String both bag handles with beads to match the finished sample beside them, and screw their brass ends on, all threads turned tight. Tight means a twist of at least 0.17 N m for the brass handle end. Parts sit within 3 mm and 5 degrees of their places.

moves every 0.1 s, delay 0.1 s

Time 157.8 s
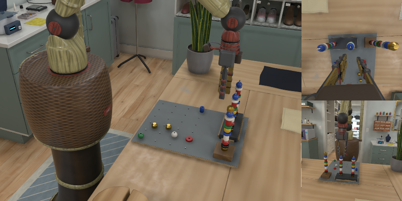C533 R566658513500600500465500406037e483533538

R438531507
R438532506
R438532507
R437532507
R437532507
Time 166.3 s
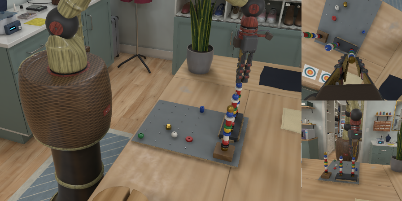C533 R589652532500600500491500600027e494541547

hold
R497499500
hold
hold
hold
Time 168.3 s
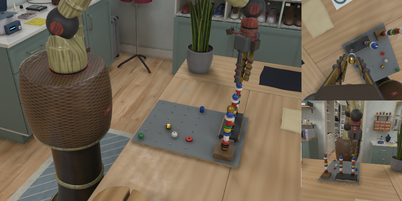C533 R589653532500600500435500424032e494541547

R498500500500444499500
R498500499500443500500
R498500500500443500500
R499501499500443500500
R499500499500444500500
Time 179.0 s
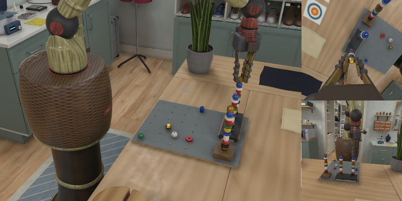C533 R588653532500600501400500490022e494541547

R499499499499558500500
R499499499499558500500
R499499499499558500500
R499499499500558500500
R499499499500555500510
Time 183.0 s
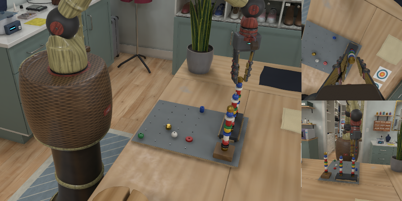C533 R589653532500600500598500521032e494541547

R499500499501442499500
R499500499500446499467
R498500500500464500500
R498500500500487500500
R498500499500518500500
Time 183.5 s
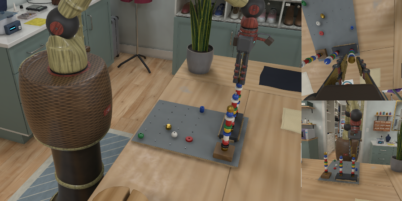C533 R589653532500600500543500590032e494541547

R498500499500543500500
R498500499500555500500
R499500499499558500500
R499500499499558500500
R499500499500558500500
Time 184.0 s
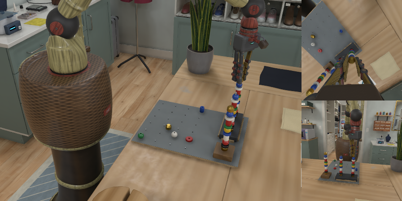C533 R589653532500600500590500544023e494541547

R499500499500558500500
R499500499500558500500
R499500500499558500500
R499500500499558500500
R499500500500558500500
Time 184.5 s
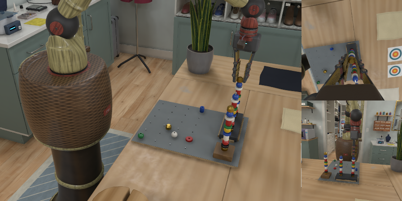C533 R589653532500600500584500446022e494541547

R499500500500558500500
R499500500500558500500
R499500500500558499500
R499500500500558499500
R499500500500558500500
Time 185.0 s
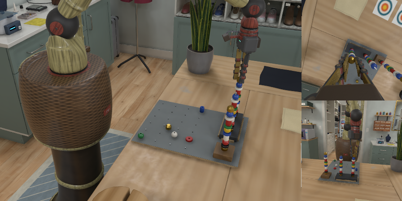C533 R589653532500600500497500400022e494541547

R499500500499558500500
R499500500499559500500
R499500500499559500500
R499500500499558500500
R499500500499558500500
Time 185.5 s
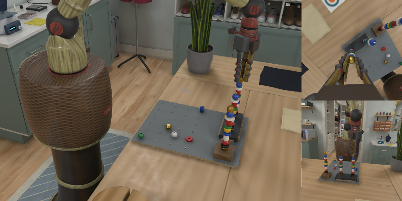C533 R588653532500600500412500452022e494541547

R499500500499558500500
R499500499499558500500
R499500499499558500500
R499500499499558500500
R499500499499558500500
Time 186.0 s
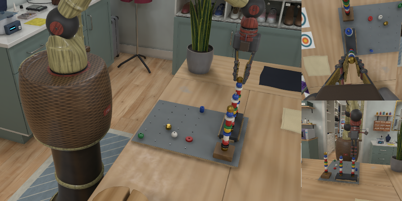C533 R588653532500600500413500550022e494541547

R499500499499558500500
R499500499499555500510
R499500499499537500500
R499500499499517499500
hold
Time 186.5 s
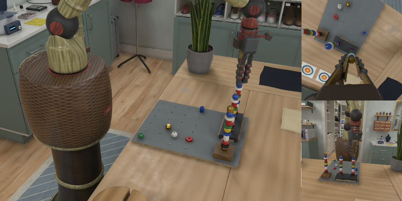C533 R589653532500600500487500599022e494541547

R499499499500501500500
hold
hold
hold
R498500500
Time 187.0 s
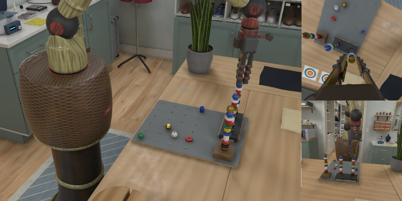C533 R589653532500600500492500600032e494541547

hold
hold
R498501499500477500500
R498500499500454499500
R498500500500443499500
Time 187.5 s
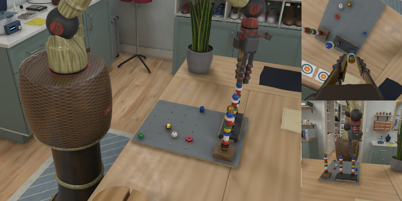C533 R589653532500600500471500596032e494541547

R498500500500442500500
R498501499500442500500
R499501499501442500500
R499500499501442500500
R498500499500442500500
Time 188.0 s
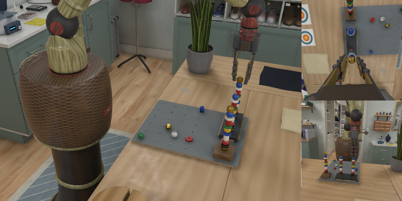C533 R589653532500600500403500525032e494541547

R498500499500442500500
R498500500500442500500
R498500500500442500500
R499500499501442500500
R499500499501442500500
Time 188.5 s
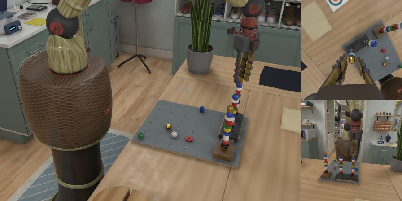C533 R589653533500600500429500430032e494541547

R499501499500442500500
R498500499500442499500
R498500500500442500500
R498500499500442500500
R499501500500442500500
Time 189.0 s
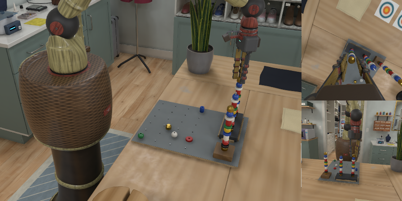C533 R589653532500600500523500403032e494541547

R499500499501442500500
R498500499501442500500
R498500499500442500500
R498500500500442499500
R499500500500442500500
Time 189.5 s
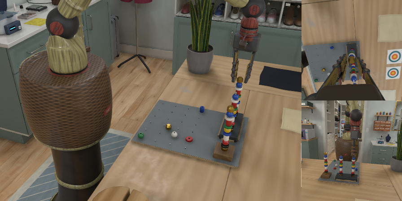C533 R589653532500600500595500470032e494541547

R498500499501442500500
R499501499501442500500
R499500499501442499500
R498500500500442499500
R498499500500446500468
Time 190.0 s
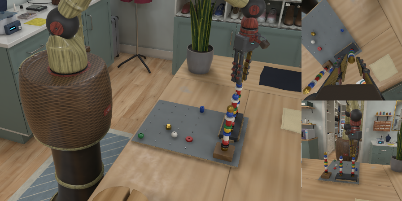C533 R589653532500600500575500566032e494541547

R498500499500463500500
R499501499500487500500
R499501499500518500500
R498500500500543500500
R498500499500555500500
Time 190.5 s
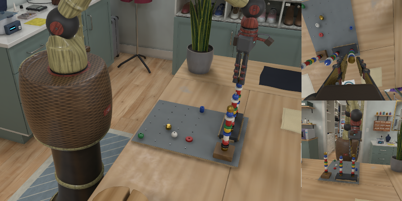C533 R589653532500600500557500582032e494541547

R498500499500558500500
R499500499499558500500
R499500499499558500500
R498500499499558500500
R498500499500558500500
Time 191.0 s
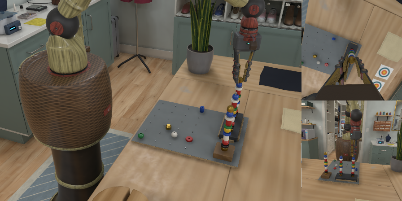C533 R589653532500600500600500494023e494541547

R498500500500558500500
R498500500500558500500
R498500500500558500500
R499500500500558500500
R499500500500558500500
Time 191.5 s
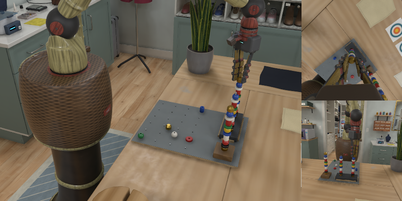C533 R589653532500600500546500411022e494541547

R499500500500558500500
R499500500500558500500
R499500500499558500500
R499500500499558500500
R499500500500558500500
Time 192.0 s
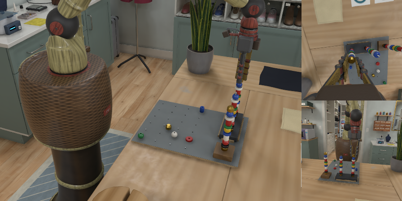C533 R588653532500600500448500415022e494541547

R499499500500558500500
R499499500500558500500
R499499500500559500500
R499499500499559500500
R499499500499558500500
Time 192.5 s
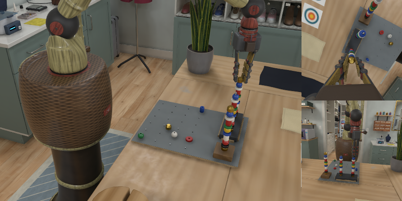C533 R588653532500600500400500501022e494541547

R499499500499558500500
R499499499500558499500
R499499499500558499500
R499499499499558499500
R499499499499555500510
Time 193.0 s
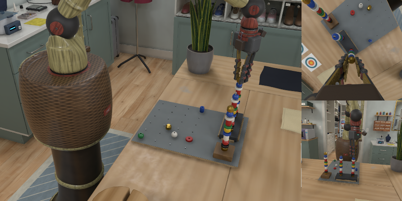C533 R588653532500600501449499586022e494541547

R499499499499537500509
R499499499499517500500
hold
hold
hold
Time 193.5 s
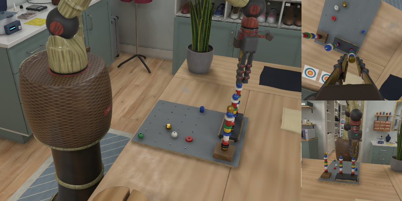C533 R589652532500600500491500600031e494541547

R498501500500500499500
Re504498499
hold
hold
hold
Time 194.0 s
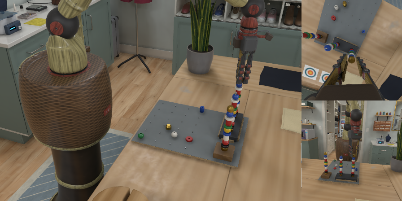C533 R589653532500600500491500600032e494540547

R498500499500478500500
R498500499500456500500
R498500499500445500500
R499500500500444500500
R499500500501444500500
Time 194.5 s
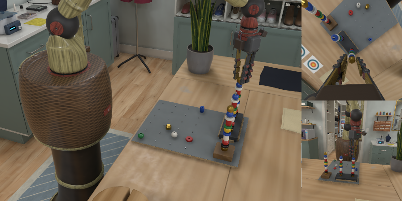C533 R589653532500600500437500578032e494540547

R498500499501444500500
R498501499500445500500
R498501499500445500500
R498500500500444500500
R499500499501444500500
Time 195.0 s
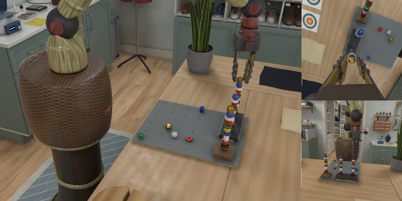C533 R589653532500600500400500491032e494541547

R499500499501444500500
R499500499500444500500
R498500499500444500500
R498500500500445500500
R498500499501445500500
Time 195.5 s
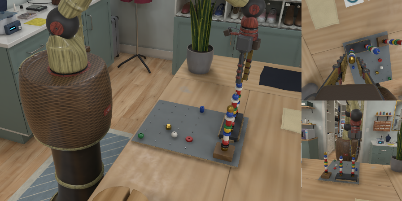C533 R589653532500600500454500411032e494541547

R498500499501444500500
R498501499500444500500
R499501500500448499468
R499500500500465499500
R498499499500487500500
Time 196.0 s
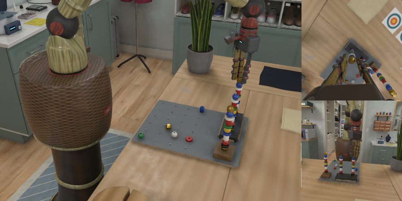C533 R589653533500600500544500410032e494541547

R498500499500516500500
R499500499500540500500
R499500499500552500500
R498500500500554500500
R498500500500554500500
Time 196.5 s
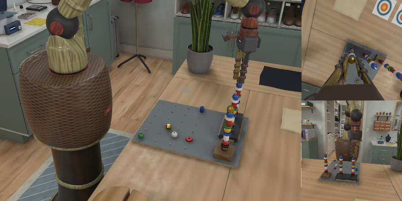C533 R589653532500600500497500400023e494541547

R498500500500554500500
R498500500500555500500
R499500500500555500500
R499500500499555500500
R499500500499555500500
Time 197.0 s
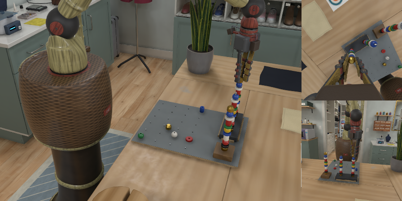C533 R589653532500600500417500445022e494541547

R499500500500555499500
R499500500501555499500
R499500499500556499500
R499500498500552499500
R498500498500535499500
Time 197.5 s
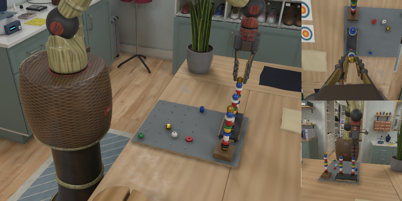C533 R589653533500600500407500536023e494541547

R498500499500515500500
hold
hold
R499500499500514500500
R499500499500528500500
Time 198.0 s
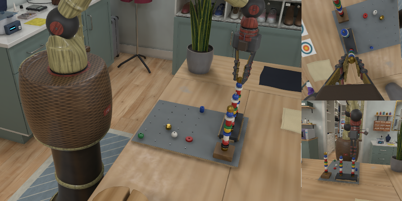C533 R588653532500600500417500556022e494541547

R499500499500536499500
R499500499499534499500
R499500499499522499500
R499500499
R498500499500503500500
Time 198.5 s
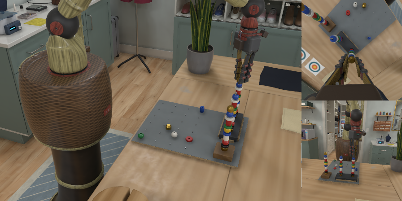C533 R589653533500600500452500588023e494541547

hold
hold
R498500499500501500512
hold
hold
hold
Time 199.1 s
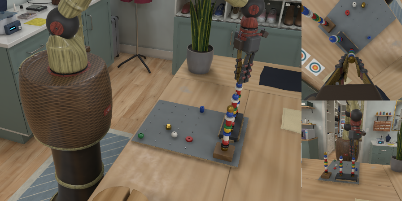C533 R589653533500600500453500588023e494541547

R499500499500500500500
hold
hold
R498500500
hold
hold
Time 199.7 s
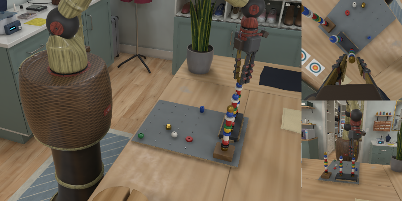C533 R589653532500600500453500588035e494541547

hold
R499494499
R498486499
R495475498500497500500
R490472498500493500503
R482481496500485500500
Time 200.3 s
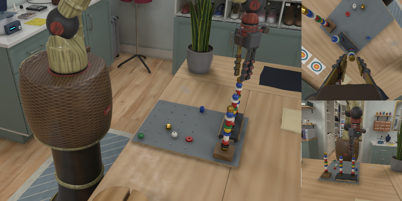C533 R588647532500600500452500588035e492538547

R474494494501477500500
R464507492501468501500
R458512491500461500500
R453515491500457500500
R451514490500456500500
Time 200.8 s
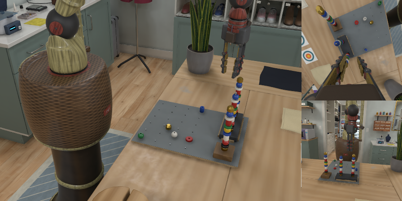C533 R574645530500600500418500558038e482529547

R451515489500455501500
R451516490500455501500
R451516490500455501500
R451515490500455500500
R451515489500455500500
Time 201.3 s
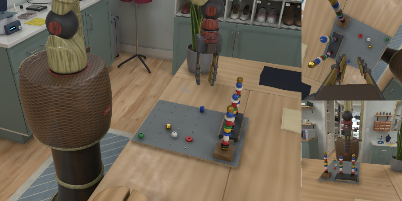C533 R550653525500600500402500482038e468521545

R451516490500455501500
R453520490500456501500
R456527491500459501500
R464541493500467501500
R473552495500475501500
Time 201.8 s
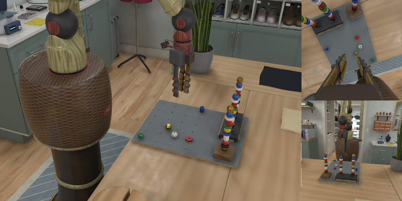C533 R526662520501600500442500418038e458518543

R484557497500485500500
R492551499500493500500
R497537500
R498523500
R499510500
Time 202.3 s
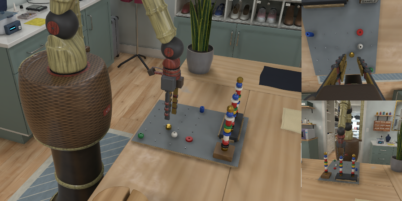C533 R518687519499600501465500406038e469529537

R499504500
hold
hold
hold
R499505500
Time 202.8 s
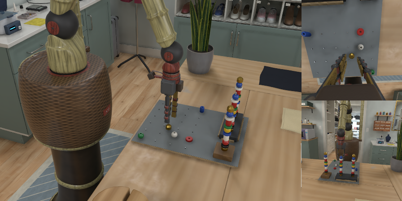C533 R518690519500600500464500407038e470531537

R499511500
R499520500
R499525500
R499523500
R499515500500500499483
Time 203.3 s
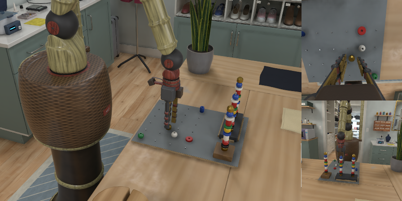C533 R518698519499600500464500407038e475536535

R499507500
R498503500
hold
hold
hold
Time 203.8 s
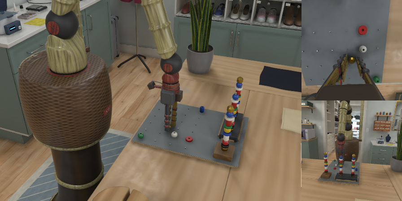C533 R519701518500600500464500407027e477539534

hold
hold
R499501500500500500496
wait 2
R499495500500500500490
R499487500
R500473500
